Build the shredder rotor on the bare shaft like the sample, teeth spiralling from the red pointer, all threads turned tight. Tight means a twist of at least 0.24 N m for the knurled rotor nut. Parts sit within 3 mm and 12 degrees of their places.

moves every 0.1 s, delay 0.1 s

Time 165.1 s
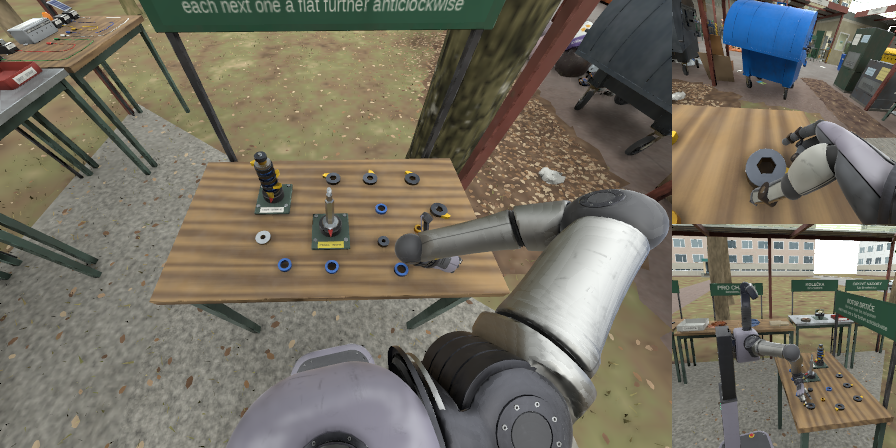C556 R576649323531580551585500448043t513501606i513576606m505537561r491534555e586561293 E489557

Ri500505499m500500501r500500501
hold
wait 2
R500501500
R500503500
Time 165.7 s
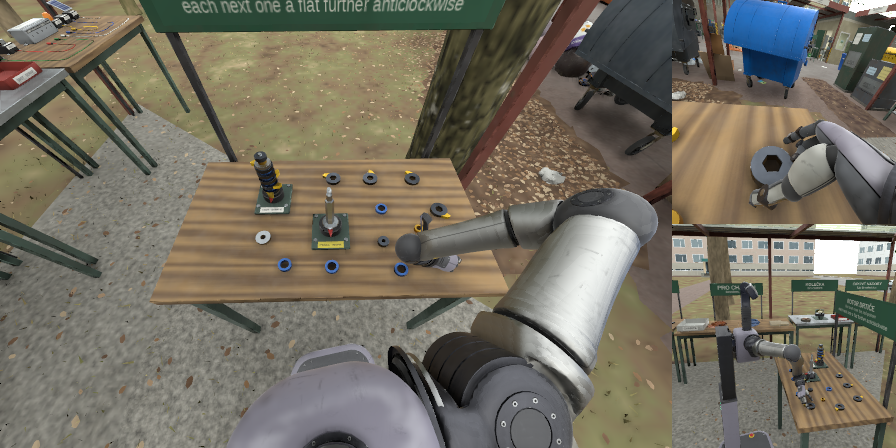C556 R576650324531580552585500448049t513497605i513582605m505537562r491534556e585562293 E489557

R500505500
R499506500
R499506500
R499506500
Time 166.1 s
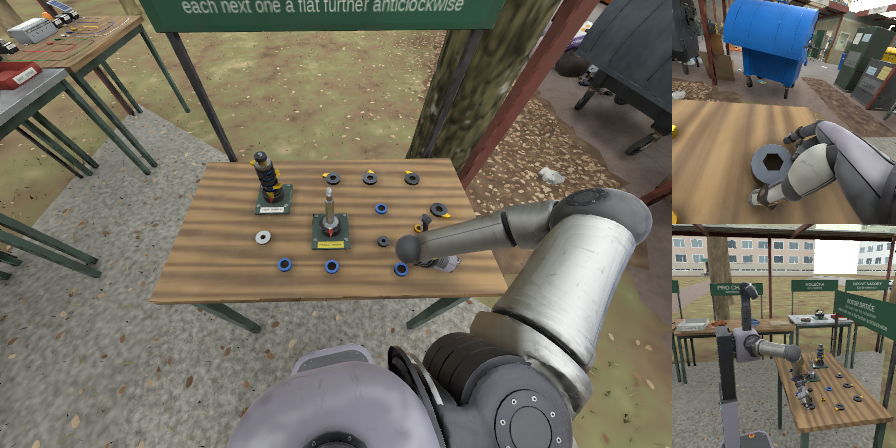C556 R576652324531580552585500448049t513497605i513582605m505537562r491534556e584563295 E489557

R500507500499499499500
R500507500
R499499500500500500500
Rt497500500
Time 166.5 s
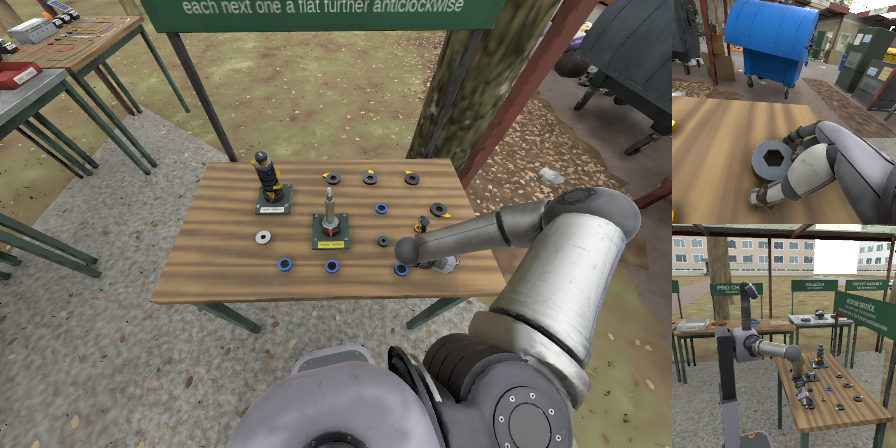C556 R577653325531580552586500449049t516497605i514582606m505537562r491534556e584563296 E489557

Rt496500500
Ri499500500
hold
hold
R501499499t497500499
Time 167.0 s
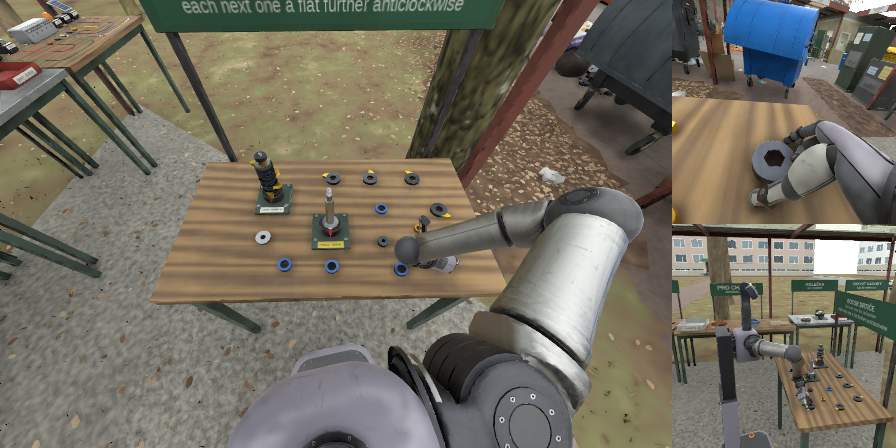C556 R576653324531580552586500448049t513497605i512582605m505537562r491534556e584563295 E489557

R502498499t498503500i500496500
Rt499505500i500495500
R500499499t500506500
Ri500496500
